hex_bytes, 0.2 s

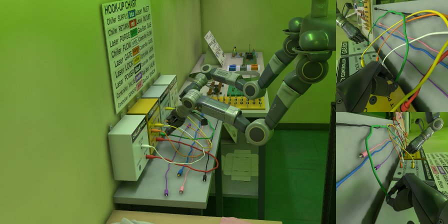R 29 643 1848, -68 72 14, -20 -1 -98, 0, tips 18 35 124, 17 52 126, 7 44 70, -10 41 62, -21 39 56. L -48 643 1499, -71 70 -1, -23 -24 -94, 0, tips 19 -40 124, 17 -56 126, 6 -45 63, -10 -42 56, -22 -42 51. Base. Camera 730, -3 34 94, 100 8 0

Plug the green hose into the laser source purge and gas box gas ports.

8007FD805800800800FFF8008008008008008008008008008008008008008008007EE80080C800800800FFF800800800800800800800800800800800800800800800800800800
